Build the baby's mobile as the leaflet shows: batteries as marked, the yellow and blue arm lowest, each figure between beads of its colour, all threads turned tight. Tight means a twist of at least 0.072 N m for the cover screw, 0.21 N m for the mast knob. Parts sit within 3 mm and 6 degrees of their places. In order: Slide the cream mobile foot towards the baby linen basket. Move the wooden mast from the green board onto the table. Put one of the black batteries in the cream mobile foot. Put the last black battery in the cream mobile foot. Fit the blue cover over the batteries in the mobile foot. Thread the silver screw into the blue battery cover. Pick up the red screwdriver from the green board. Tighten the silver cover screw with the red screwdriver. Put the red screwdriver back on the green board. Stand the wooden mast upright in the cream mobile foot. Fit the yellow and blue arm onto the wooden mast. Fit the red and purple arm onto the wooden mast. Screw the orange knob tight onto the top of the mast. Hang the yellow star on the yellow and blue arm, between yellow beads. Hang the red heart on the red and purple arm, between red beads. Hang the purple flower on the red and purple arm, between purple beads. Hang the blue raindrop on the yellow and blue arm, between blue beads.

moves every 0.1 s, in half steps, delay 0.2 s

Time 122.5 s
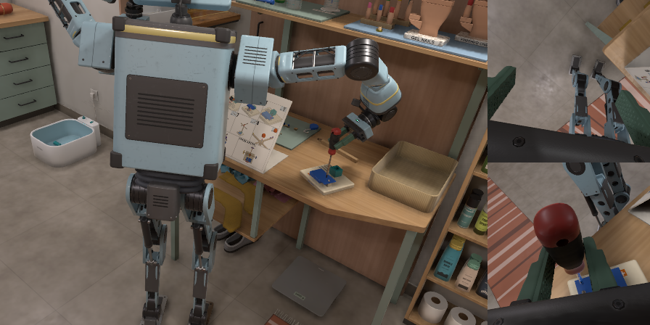C531 R594672573422556470464500593032e597588551 L402635674500600500600500491110e344562627

R511510505500520500500
R510512504500514500500
R505512503500508500500
R502512501
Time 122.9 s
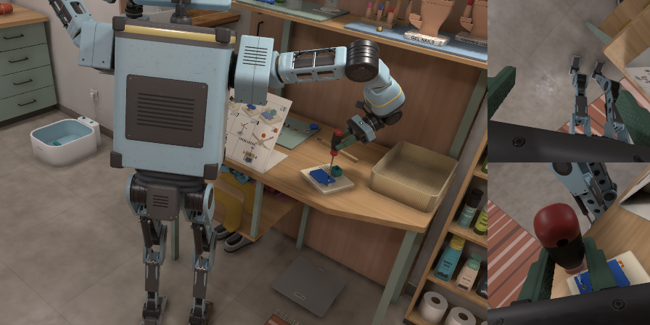C531 R596673574419555480476500597032e597589551 L402635674500600499600500491110e344562627

R500510500
R500506500
R500506500
hold
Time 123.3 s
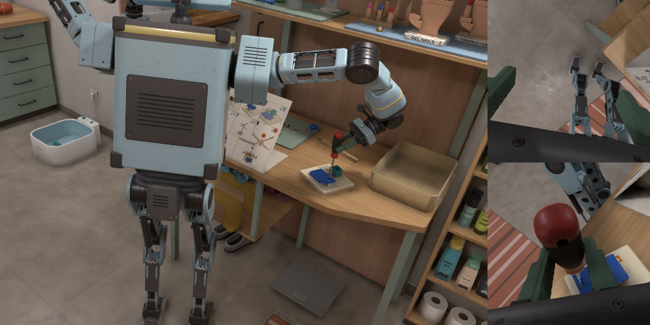C531 R597676575418555483480500598032e598590552 L402635674500600499600500491110e344562627

hold
R498506499
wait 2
R500506500500508500500
R500508500500518500500
R499508502501532498500
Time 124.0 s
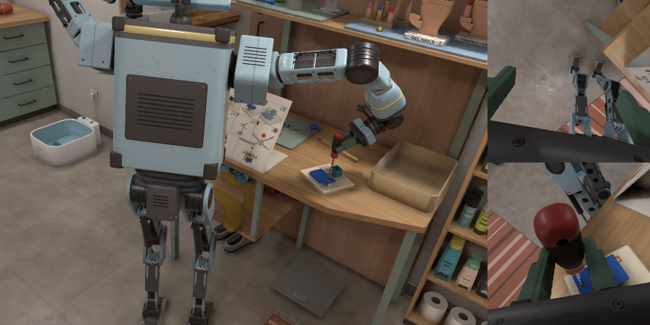C531 R597676575418555484480500598032e598591552 L402635674500600499600500491110e344562627

R499508502499542497500
R499508502499548497500
R501508503499552497500
R501508503498552499500
